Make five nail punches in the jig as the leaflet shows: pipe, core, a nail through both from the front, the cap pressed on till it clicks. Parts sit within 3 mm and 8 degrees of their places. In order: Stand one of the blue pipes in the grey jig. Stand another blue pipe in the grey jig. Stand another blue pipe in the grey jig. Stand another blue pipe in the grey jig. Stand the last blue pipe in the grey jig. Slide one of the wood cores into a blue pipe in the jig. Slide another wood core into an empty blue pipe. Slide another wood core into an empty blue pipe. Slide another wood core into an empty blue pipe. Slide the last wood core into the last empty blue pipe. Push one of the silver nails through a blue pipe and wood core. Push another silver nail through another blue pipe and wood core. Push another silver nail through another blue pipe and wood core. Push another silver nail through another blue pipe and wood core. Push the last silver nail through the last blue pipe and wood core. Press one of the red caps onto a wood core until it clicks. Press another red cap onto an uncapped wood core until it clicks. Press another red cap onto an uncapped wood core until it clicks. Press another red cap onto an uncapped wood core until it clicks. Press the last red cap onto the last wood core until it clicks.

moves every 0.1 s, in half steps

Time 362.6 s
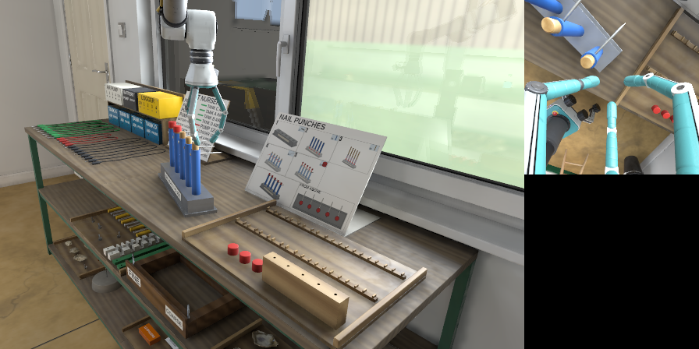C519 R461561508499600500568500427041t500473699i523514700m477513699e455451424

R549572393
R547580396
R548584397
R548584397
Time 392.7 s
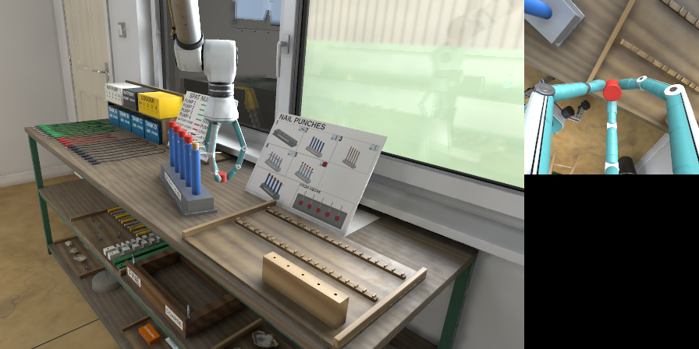C519 R475575485500600500568500427021t500484698i515509699m486509699e453441417

R432424607e506516532
R434424606e507522538
R432428607t500516495i478488491m521487491e508526546
R432432607e508534554
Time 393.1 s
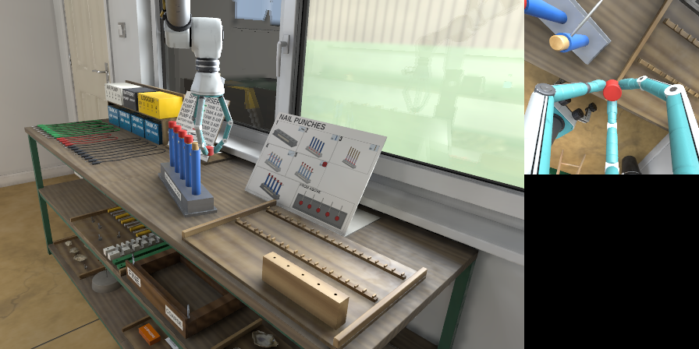C519 R465563503500600500568500427021t500484699i515509699m486509699e454443422

R432446607t500514496i479489492m520488492e509544562
R437464601i480489492m519488492e508552567
R447488581t500513496m519489492
R463504557i481490493m518489493
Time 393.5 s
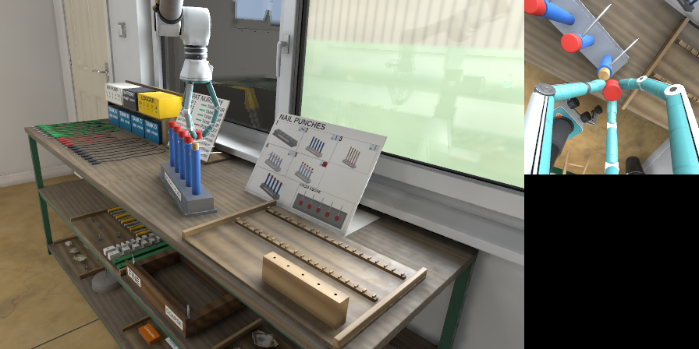C519 R455558519500600500568500427021t500484699i515509699m485509699e455450431

R478508532t500513496i482490493m518490493
Rt500512496
R494500502m517490493
hold
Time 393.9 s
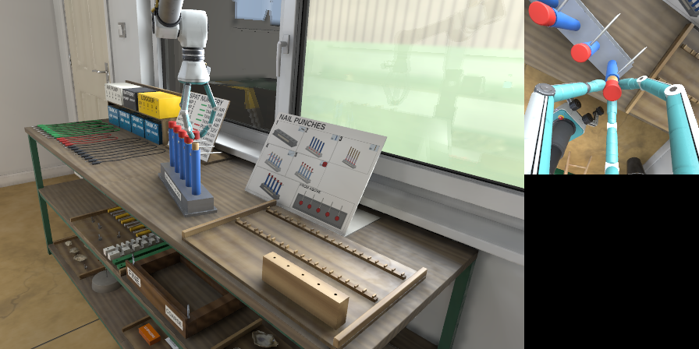C519 R453560522500600500568500427021t500484699i515509699m486509699e455453435

hold
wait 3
R501498496
hold
hold
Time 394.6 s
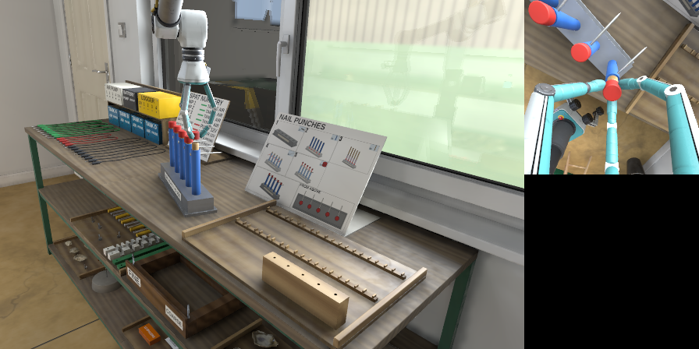C519 R453560521500600500568500427021t500484699i515509699m485509699e455452435

hold
hold
R499500496
R497504497501500498500
R497508497503500495500
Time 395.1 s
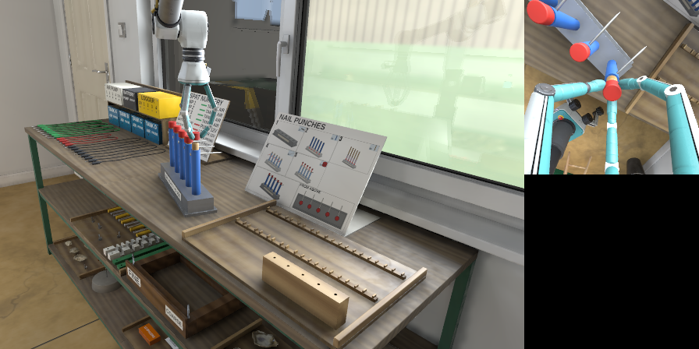C519 R454560521500600500568500427021t500484699i515509699m485509699e455452434

R495510497
R497512497503500497500
R497512497i481490492m518489492
R498512499
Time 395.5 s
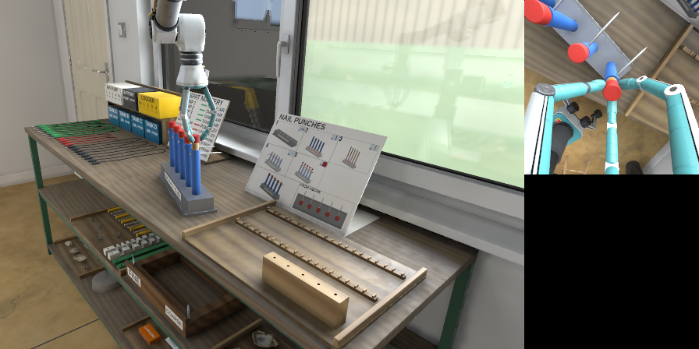C519 R454562521502600502568500427021t500484699i515509699m486509699e455452435

R498512499
R498512499t500514496i480490492m519489492
R497512497t500515495i479489491m520489491
R499512496
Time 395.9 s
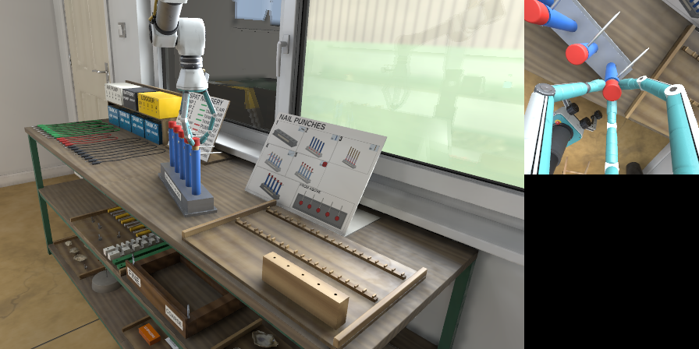C519 R454565521502600502568500427021t500484699i515509699m486509698e455453435

R499514496m520489492
R499514498i478489491m520488492
R498514499t500515495m521487491
R498512499
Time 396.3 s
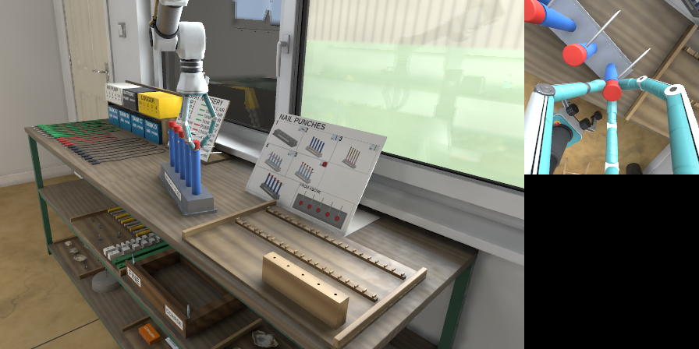C519 R454567521502600502568500427021t500484699i515509699m486509698e455454436

R497512497i477488490
R499498498t500516495i476488490m522487491
R499496498
hold
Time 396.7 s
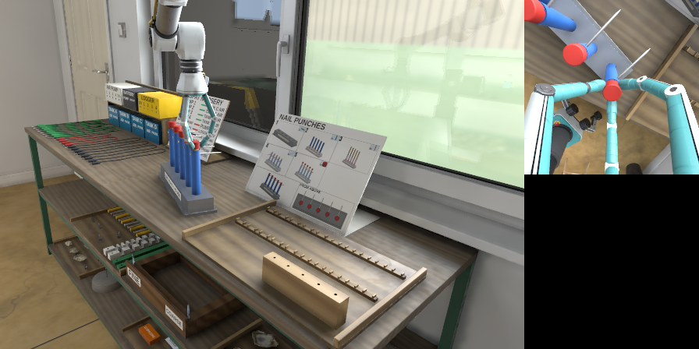C519 R454567521502600502568500427021t500484699i515509699m486509698e455454436

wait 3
R497498497t500510497i486492495m514492495
Rt500502499i497499499m502499499
Rt500499500i501500500m499500500
Rt500498500i501501500m499500500
Rt500498500i501501500m499501500
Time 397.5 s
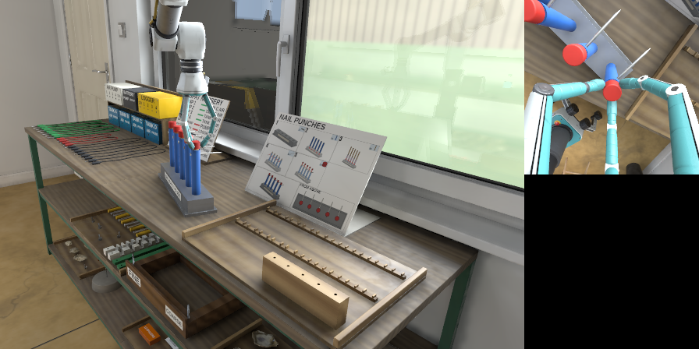C519 R454567521502600502568500427025t500482699i517510699m484510698e455453436

Rt500498500i501501500m498501500
Rt500492500i506504500m493504500
Rt500487501i511506501m488506501
Rt500483501i515508501m485509501
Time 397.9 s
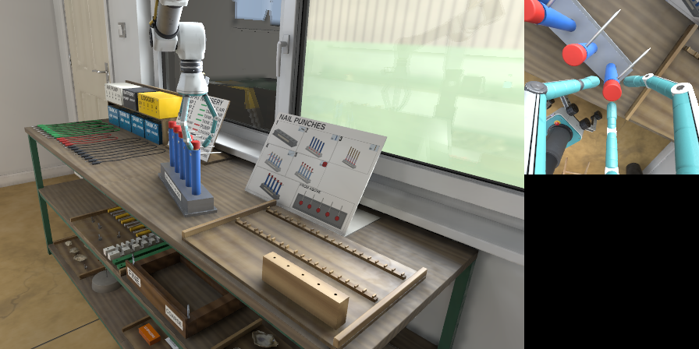C519 R454567521502600502568500427046t500471699i525515700m475515699e455453436

Rt500486500i513507500m487507500
Rt500491500m492505500
hold
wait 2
R497490497
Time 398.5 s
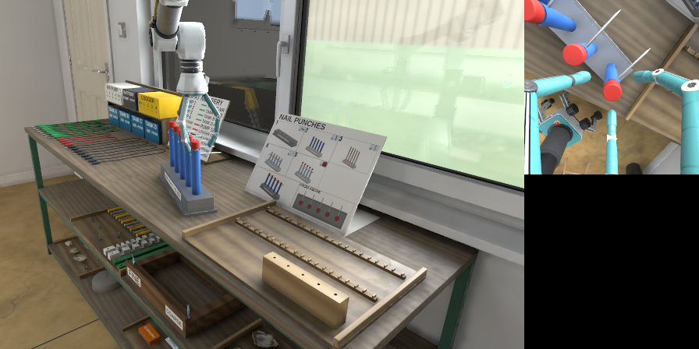C519 R454567521502600502568500427070t500459700i535520699m464521699e455453436

R494468495
R488440489
R476414476
R464400463
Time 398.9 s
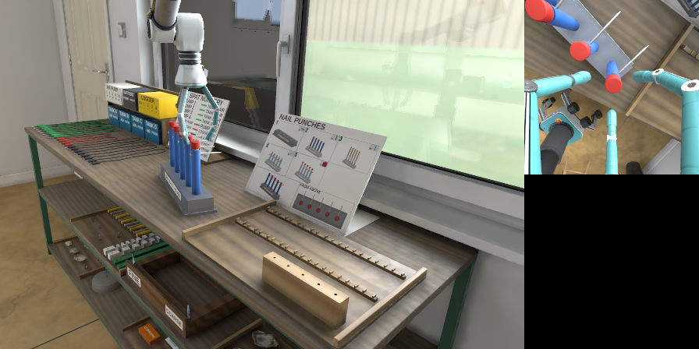C519 R452560520503600502568500427070t500459700i535520699m464521699e455450433

R452398452
R449408451
R456426457
R467446466
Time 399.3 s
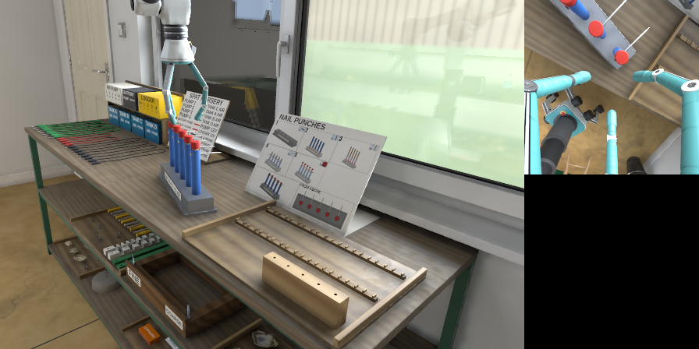C519 R445545513503600503568500427070t500459700i535520699m464521699e453443424

R479468479
R491484490
hold
hold
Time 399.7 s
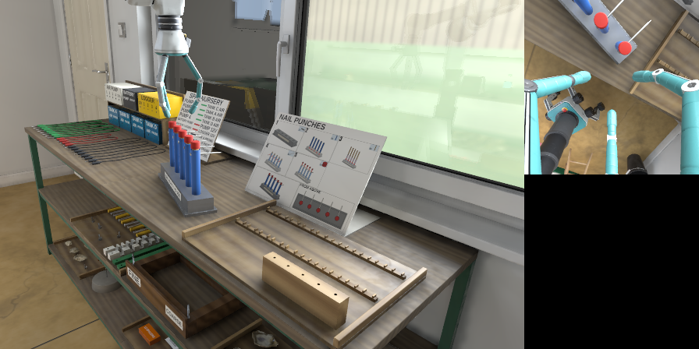C519 R443541511503600502568500427070t500459700i535520699m464521699e453441421

hold
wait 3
R496498499
hold
hold
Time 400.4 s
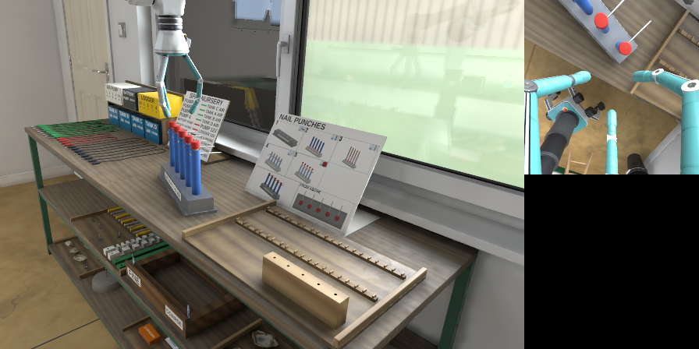C519 R443541511502600502568500427070t500459700i535520699m464521699e453441421

hold
hold
hold
hold
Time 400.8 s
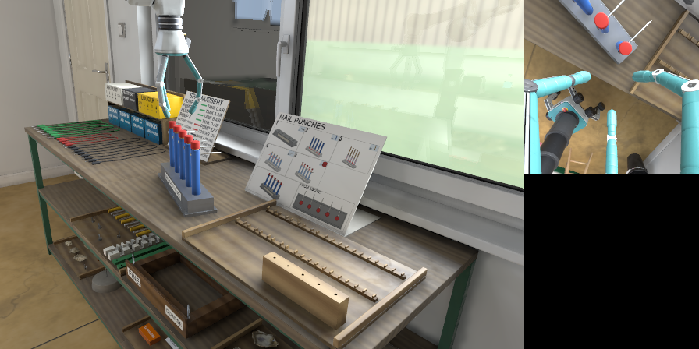C519 R443541511502600502568500427070t500459700i535520699m464521699e453441421

hold
hold
hold
hold
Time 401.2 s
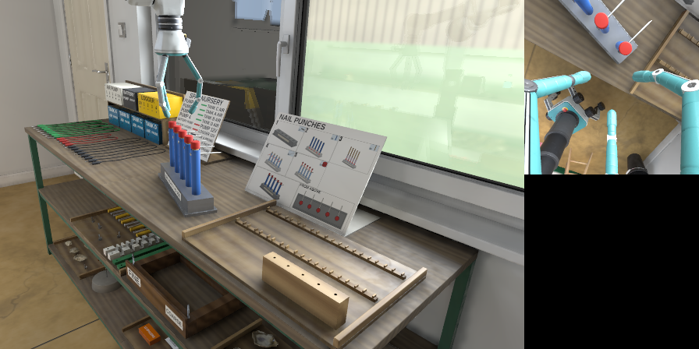C519 R443541511502600502568500427070t500459700i535520699m464521699e453441421

done
